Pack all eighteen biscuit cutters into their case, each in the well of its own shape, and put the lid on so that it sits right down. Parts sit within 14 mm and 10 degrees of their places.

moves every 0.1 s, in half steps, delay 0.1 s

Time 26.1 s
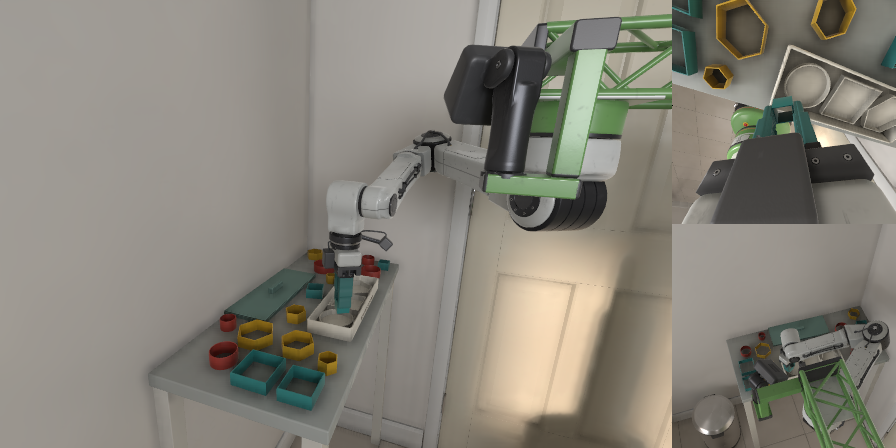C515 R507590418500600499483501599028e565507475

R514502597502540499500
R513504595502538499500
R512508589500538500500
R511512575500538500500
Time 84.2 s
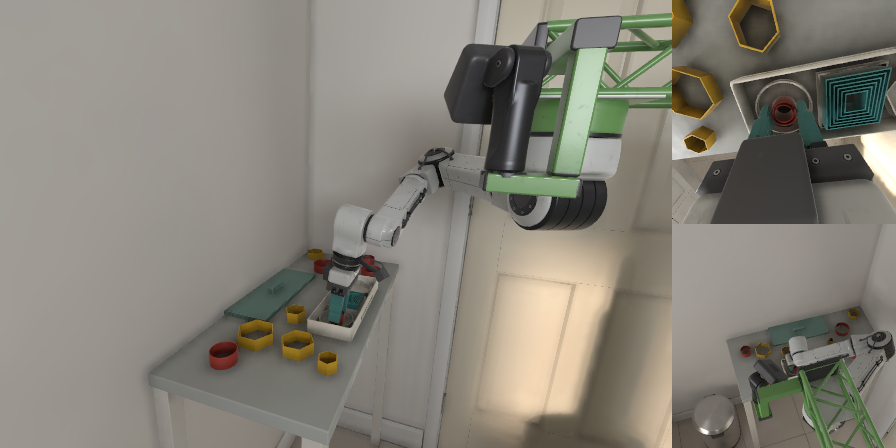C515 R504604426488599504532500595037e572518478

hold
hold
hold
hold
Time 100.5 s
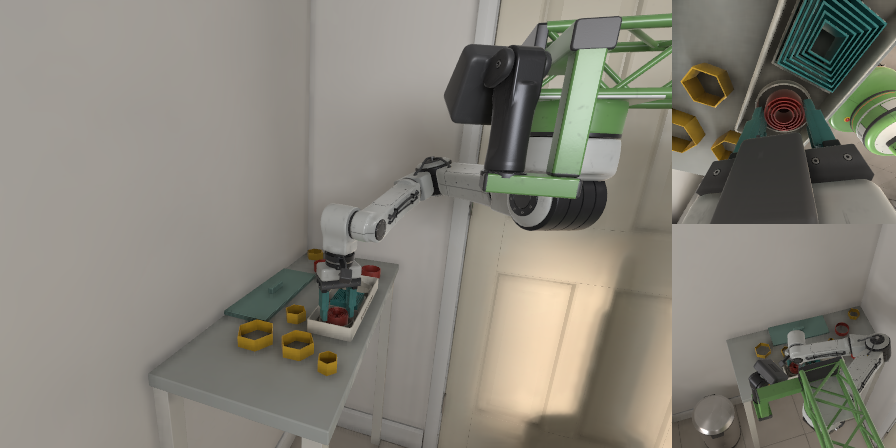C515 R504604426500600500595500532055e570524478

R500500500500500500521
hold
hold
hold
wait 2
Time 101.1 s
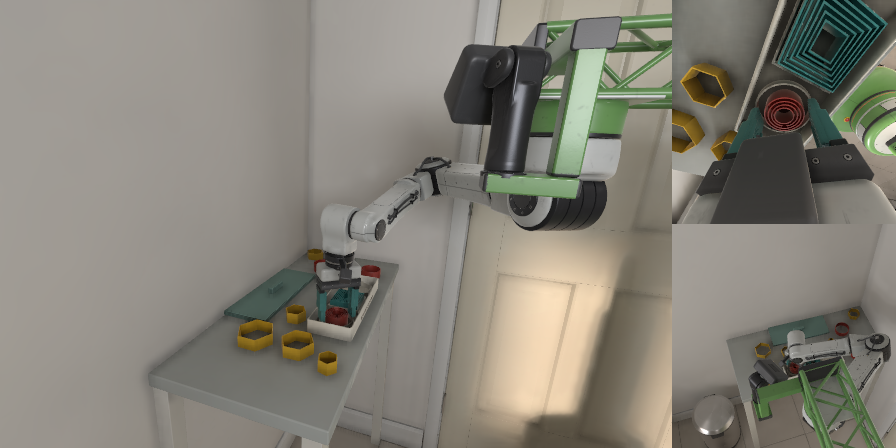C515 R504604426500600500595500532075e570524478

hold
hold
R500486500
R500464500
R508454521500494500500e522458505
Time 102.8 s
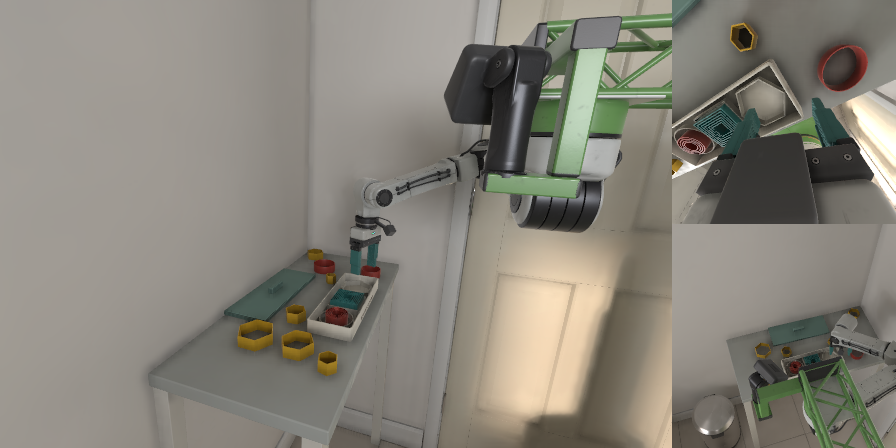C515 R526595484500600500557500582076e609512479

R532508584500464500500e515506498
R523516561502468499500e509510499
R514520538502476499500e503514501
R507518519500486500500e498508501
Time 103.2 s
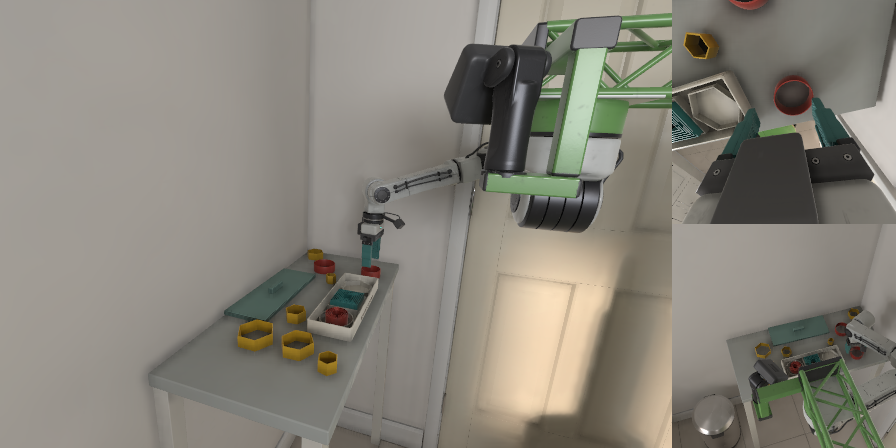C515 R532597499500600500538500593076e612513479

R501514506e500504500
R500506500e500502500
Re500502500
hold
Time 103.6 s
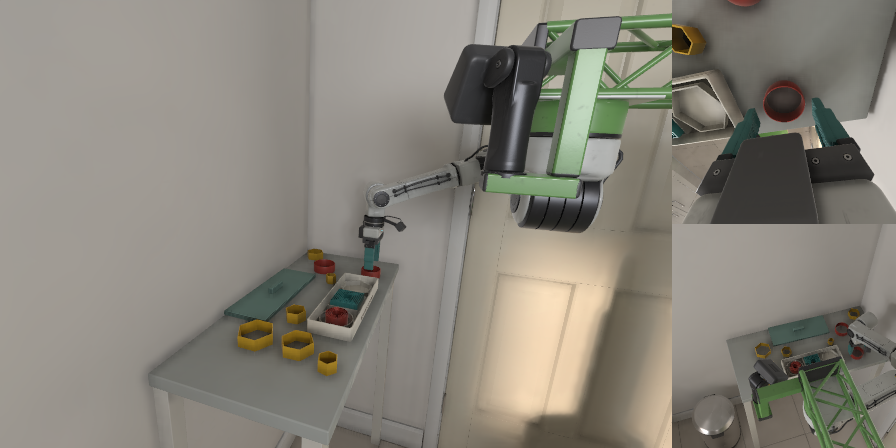C515 R533600501500600499532501595076e611515479

hold
hold
R500518500
R500532500
R500532500
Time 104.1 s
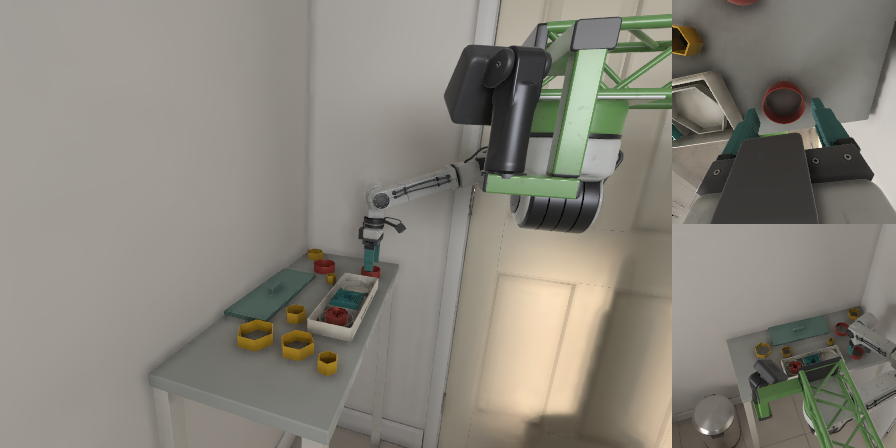C515 R533602501500600499532501595076e611515479

R500518500
hold
hold
hold
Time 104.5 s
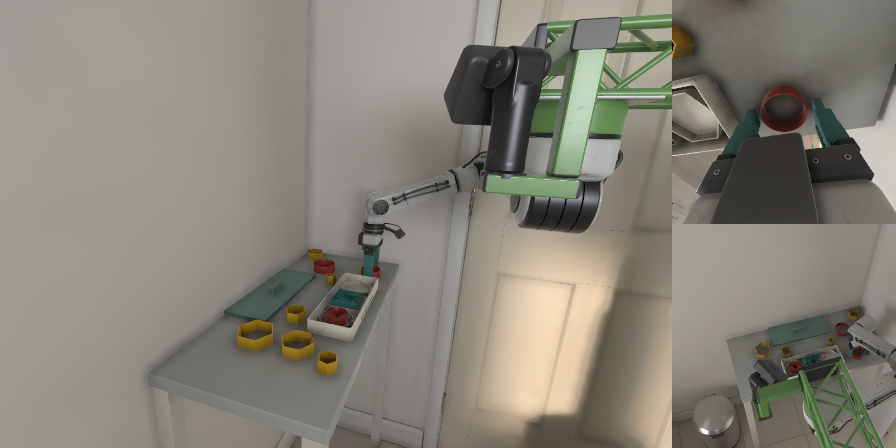C515 R533606501500600499532500595076e611519479

R500500500500500500485
hold
hold
hold
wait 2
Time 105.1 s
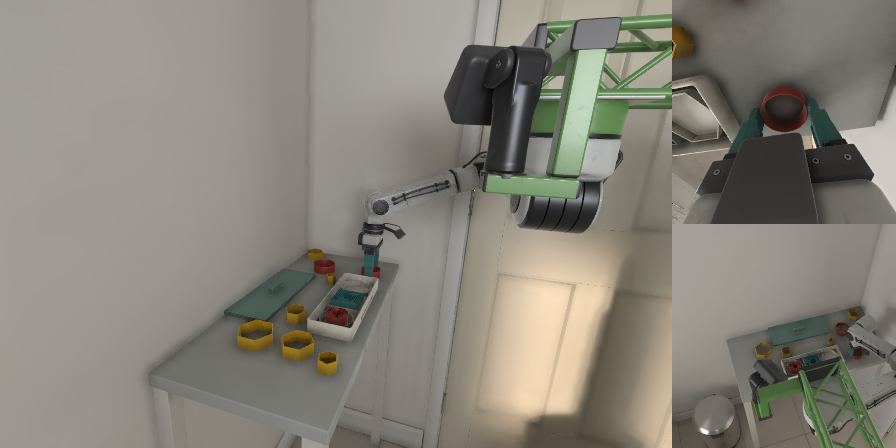C515 R533606501500600499532500595064e611519479

R500480500
R500446500
R494426483e509452495
R482428450e500450496
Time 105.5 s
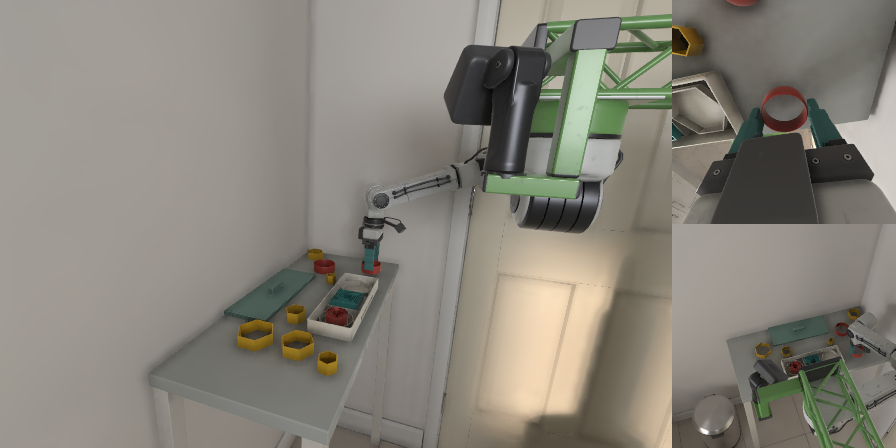C515 R533599501500600500532500595064e612516479

R469450418e489458497
R462474399
R460492391
R460496391
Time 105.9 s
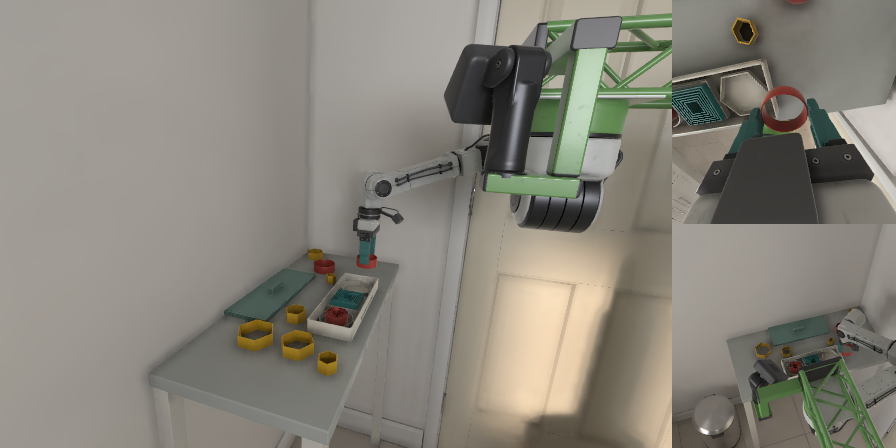C515 R525590481500600500532500595064e608508479

R459500389e452496506
R459500389e442496505
R459500389e435502504
R460500391e431502502
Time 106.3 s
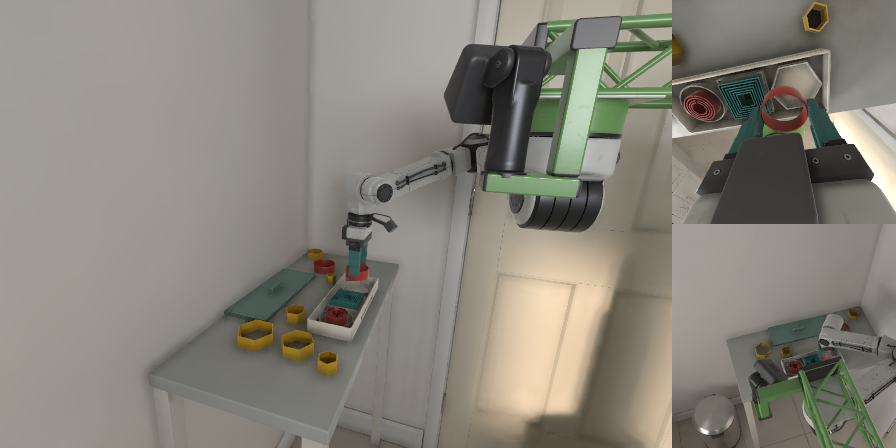C515 R517590461500600500532500595064e600507480

R460500391
R460502391
R462504399
R469510414e427514491
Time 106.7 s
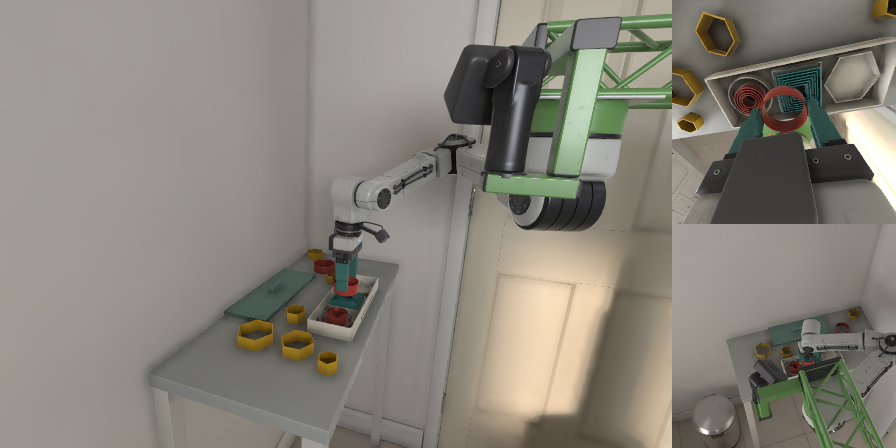C515 R509590438500600500532500595064e583509479

R478516436e444514492
R486520462e464516494
R493520481
R499514494
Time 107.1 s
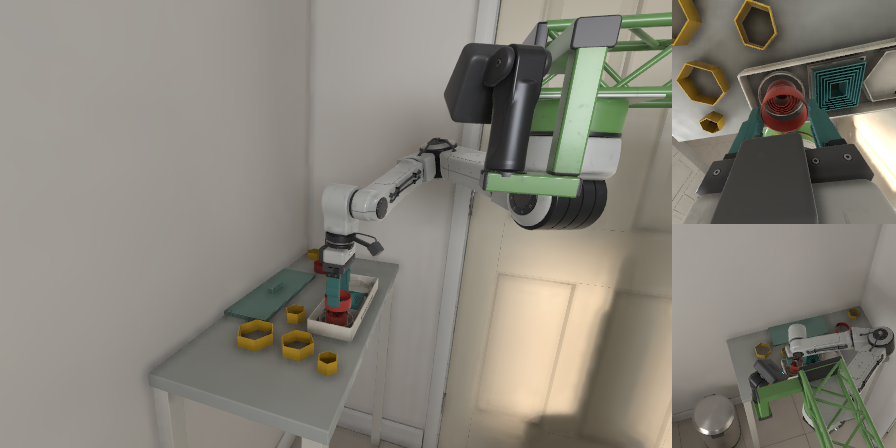C515 R505594427500600500532500595064e571512478

R500506500
hold
R500500500
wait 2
R500506500
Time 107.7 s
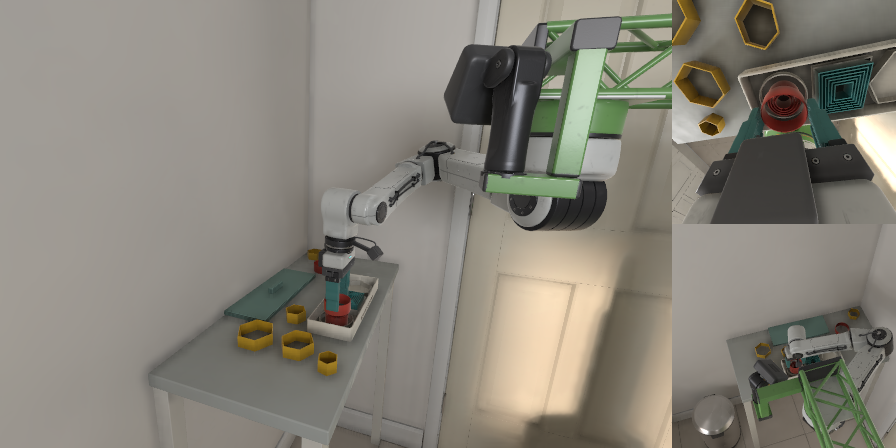C515 R505595426500600500532500595064e570513477

R500516500
R499534498
R499544498
R500538500
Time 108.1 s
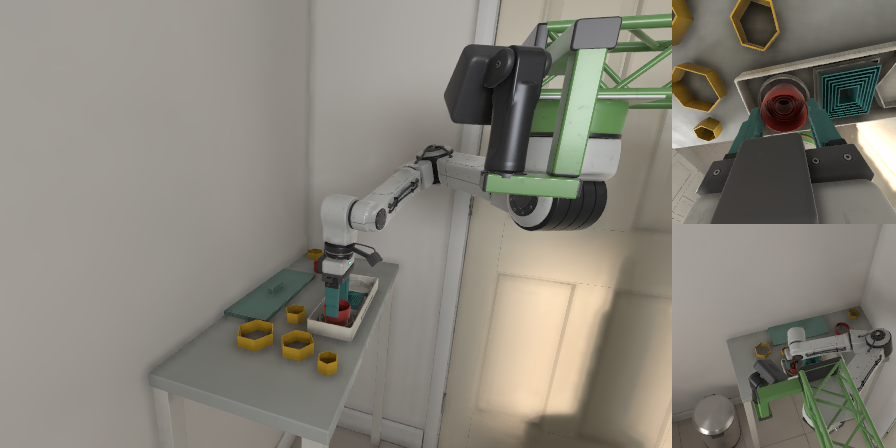C515 R504600426500600500532500595064e569516478

R500520500
R500508500
hold
hold
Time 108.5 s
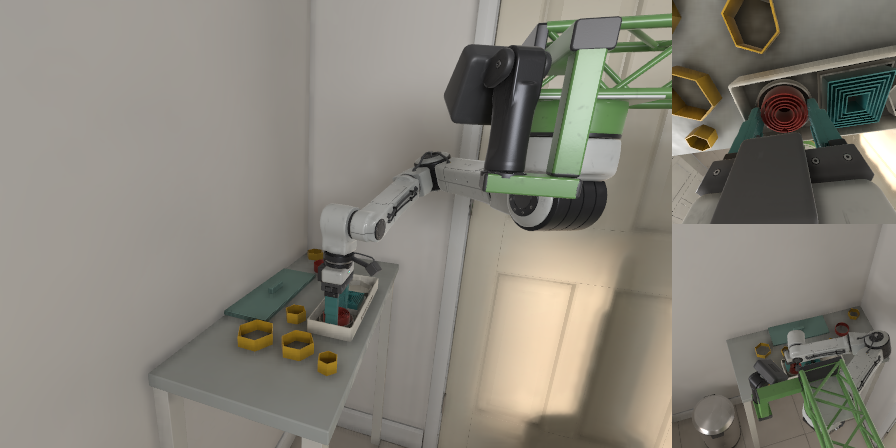C515 R504604426500600500532500595064e569520478

R502500499500500500514
hold
hold
hold
hold
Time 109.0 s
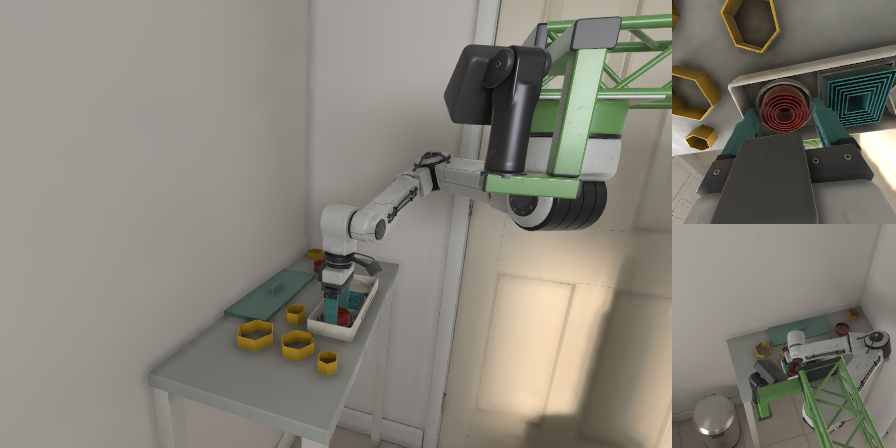C515 R504604426500600500532500595078e569520478

hold
R500486500
R500464500e502470499
R497454523e515458502
R493458558
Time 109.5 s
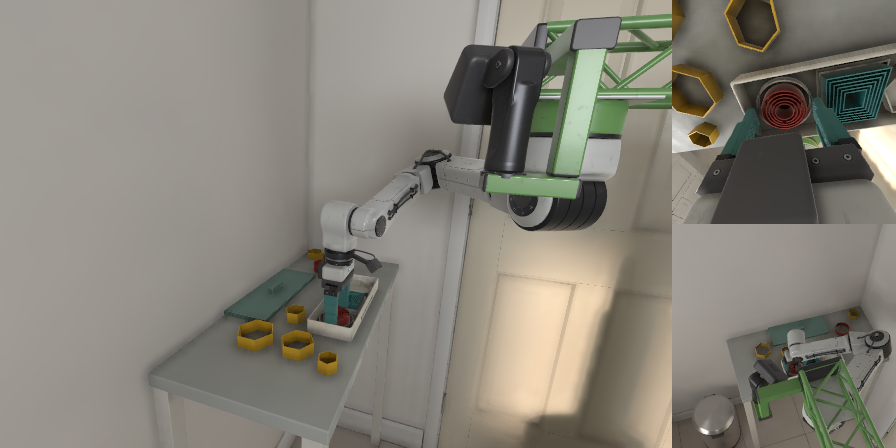C515 R504601426500600500532500595078e569518478

R489472586
R489486598
R488496603e534492505
R488498603e525492503
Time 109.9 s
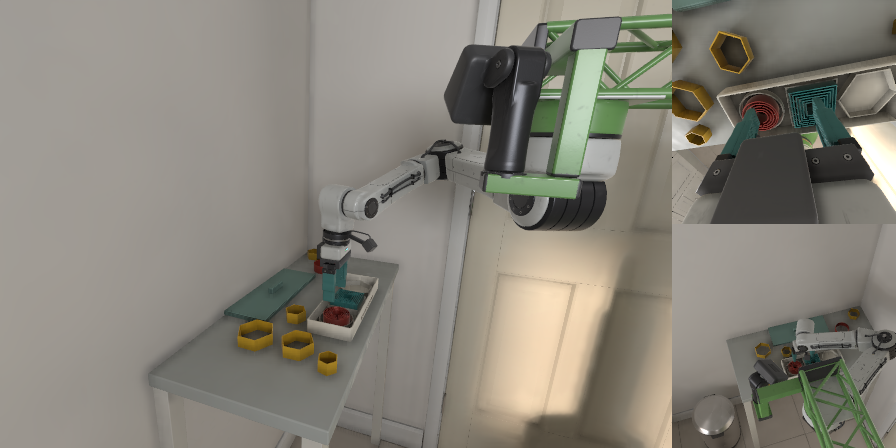C515 R502595441500600499532501595078e577513479

R488500603
R488500603
R488500603
R488498603e503502501
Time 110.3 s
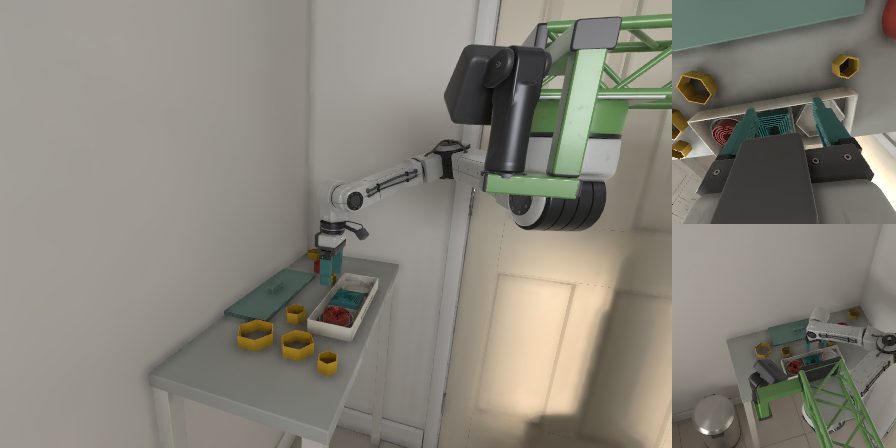C515 R500595463500600499532501595078e581513480

R488498603e493504500
R488498603e490506499
R487500602e483514499
R487500602503500501500e477514497
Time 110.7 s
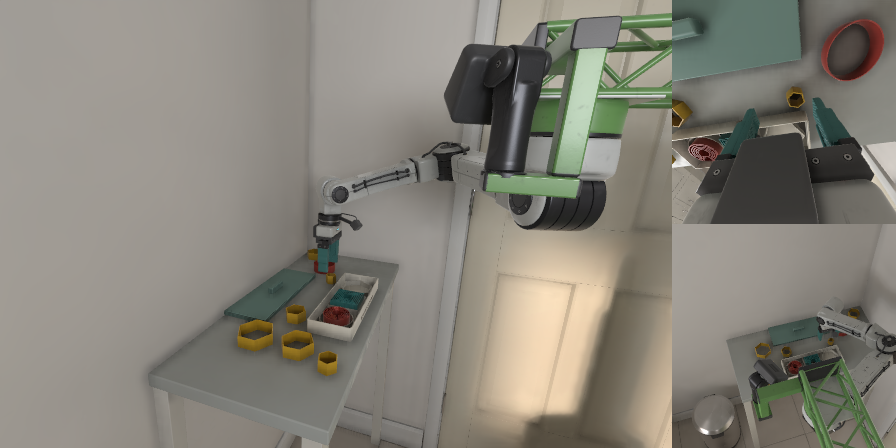C515 R497595485500600499532501595078e580514480

R488504596e472516496
R489510586
R493514565
R494520541
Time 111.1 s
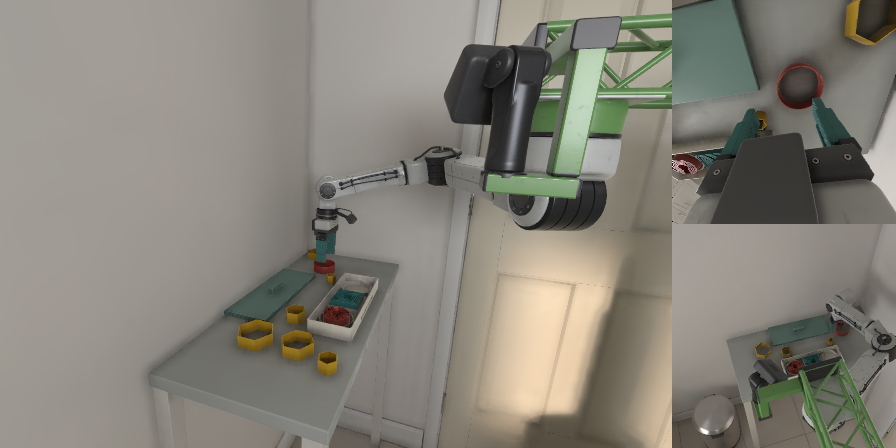C515 R495596506500600499532501595078e573519479

R497518518
R499512505
R501506502
hold
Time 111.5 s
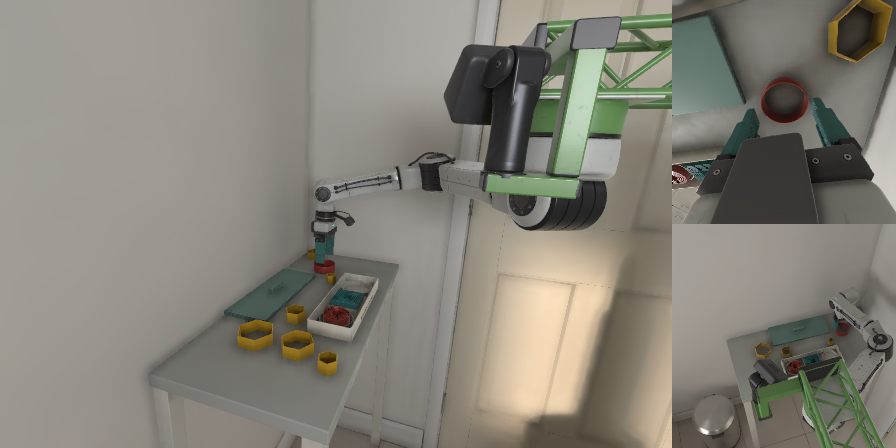C515 R494599510500600500532500595078e572522478

hold
hold
R500500500500500500507
hold
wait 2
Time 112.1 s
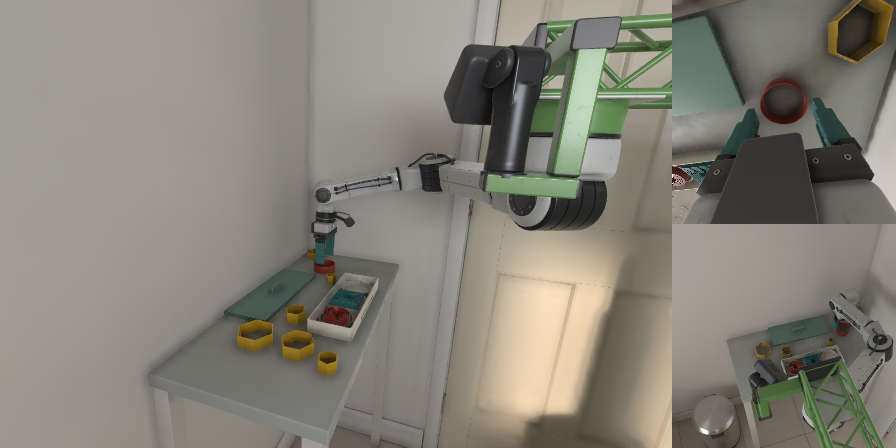C515 R494600510500600500532500595078e572522478

hold
hold
R500508500
R500524500
R500532500
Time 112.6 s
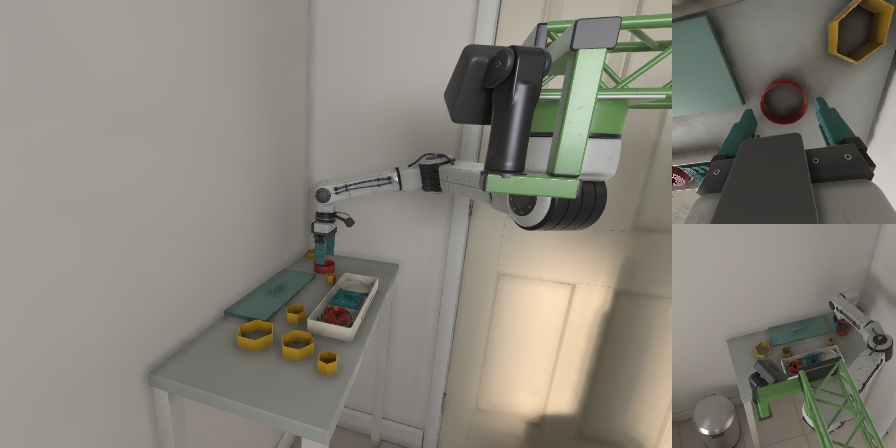C515 R494600510500600500532500595085e572522478

R500524500
R500512500
hold
hold
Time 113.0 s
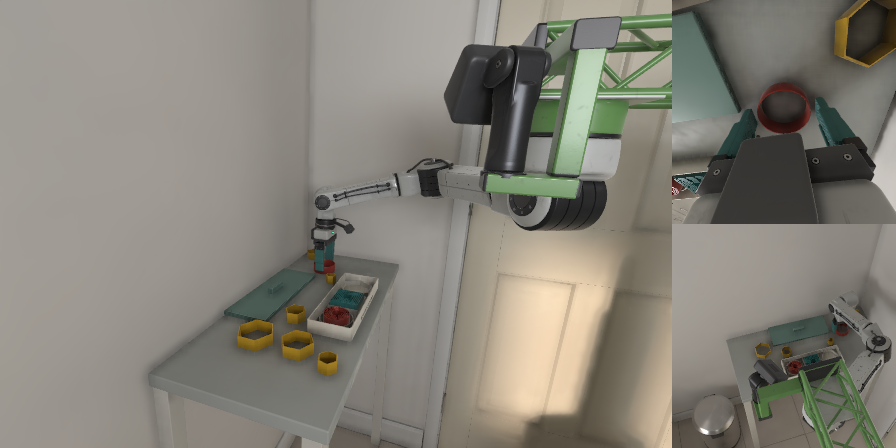C515 R494606510500600500532500595085e571526478

hold
R500498500500500500485
hold
hold
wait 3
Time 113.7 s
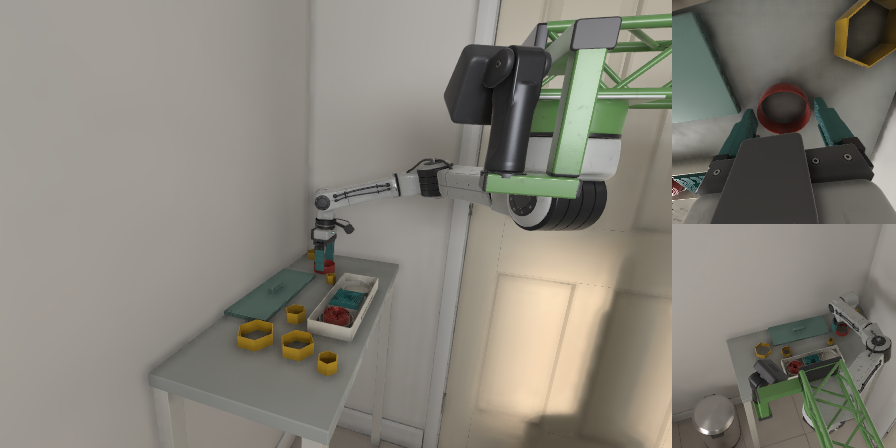C515 R494606510500600500532500595074e571526478

hold
hold
R500480500e504480500
R500448500e507464503
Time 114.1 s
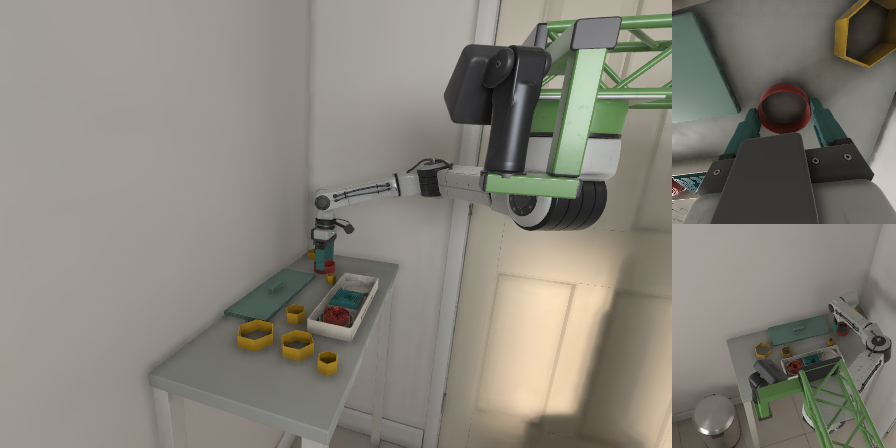C515 R494605510500600500532500595073e571526478

R503428482500496500500e516454504
R508432451500490500500e534452505
R510450424500484500500e538456505
R512472404500480500500e535468504
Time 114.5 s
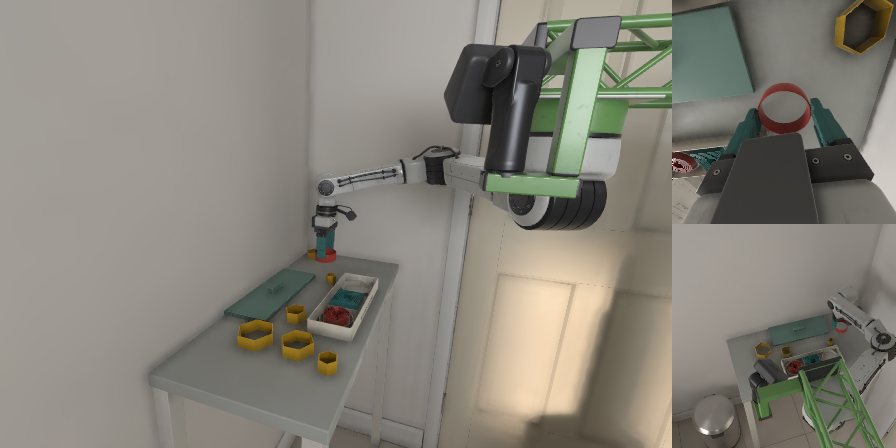C515 R495592504500600500527500596073e575517479

R513490394499478498500e530482503
R515498393499478498500e520488502
R513500394497478499500e514486501
R513502394498478501500e512488500
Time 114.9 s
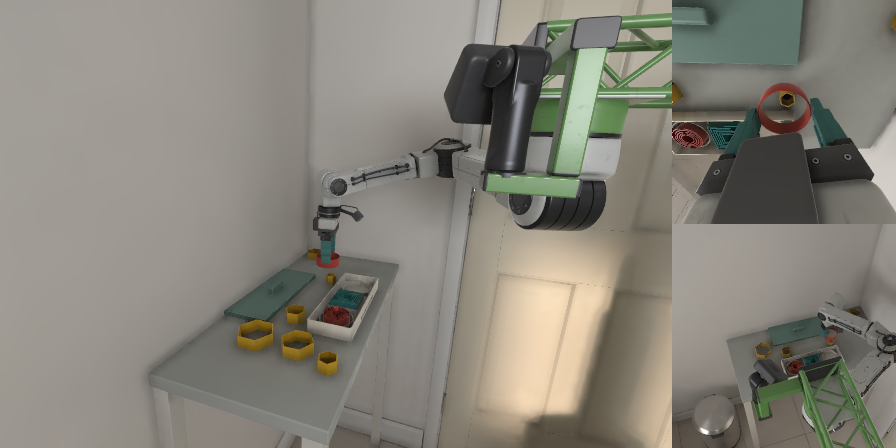C515 R497590483500600501512499599073e581512479

R513500394500478500500e502490499
R513500394499478498500e495494499
R512498392497478499500e486492497
R513500394498478501500
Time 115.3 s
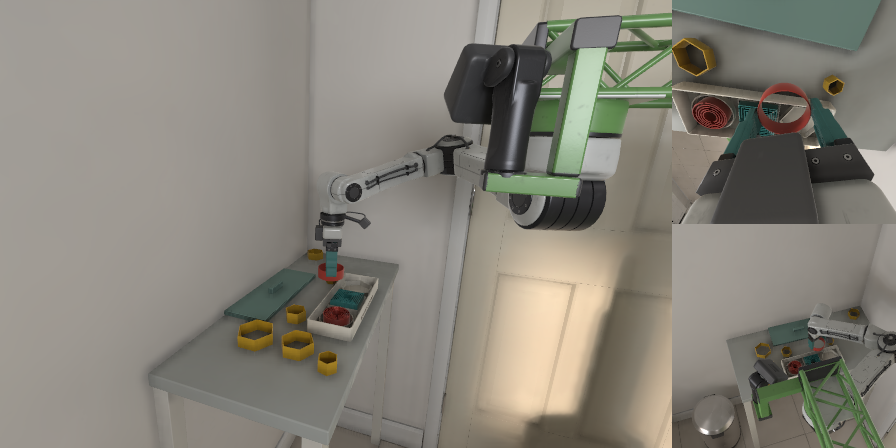C515 R500590460500600500496500600073e581509479

R513500394500478500500
R513500394499478498500
R512504399499478498500e461502493
R511510414498478501500e463504492
